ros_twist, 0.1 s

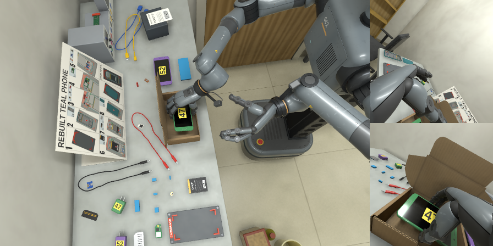R 654 148 925, 16 20 -97, 98 9 18, 72, tips 17 2 124, 28 91 125, 6 91 125, -17 91 121. L 507 259 1153, 95 -31 -8, -30 -95 12, 96, tips 17 13 122, 29 -106 124, 6 -107 125, -18 -107 121. Base. Camera 628 506 1792, 2 -34 -94, -100 5 -4

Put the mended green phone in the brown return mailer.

right_twist: {linear: {x: 0.004, y: 0.004, z: -0.121}, angular: {x: -0.15, y: 0.30, z: -0.04}}
right_gripper: {position: 0.057}
right_thumb: {thumb_x: 0.000, thumb_y: 0.000, thumb_z: 0.000}
right_index: {index_x: 0.000, index_y: 0.000, index_z: 0.000}
right_middle: {middle_x: 0.000, middle_y: 0.000, middle_z: 0.000}
right_ring: {ring_x: 0.000, ring_y: 0.000, ring_z: 0.000}
left_twist: {linear: {x: 0.000, y: 0.000, z: 0.000}, angular: {x: 0.00, y: 0.00, z: 0.00}}
left_gripper: {position: 0.096}
left_thumb: {thumb_x: 0.000, thumb_y: 0.000, thumb_z: 0.000}
left_index: {index_x: 0.000, index_y: 0.000, index_z: 0.000}
left_middle: {middle_x: 0.000, middle_y: 0.000, middle_z: 0.000}
left_ring: {ring_x: 0.000, ring_y: 0.000, ring_z: 0.000}
cmd_vel: {linear: {x: 0.000, y: 0.000}, angular: {z: 0.00}}
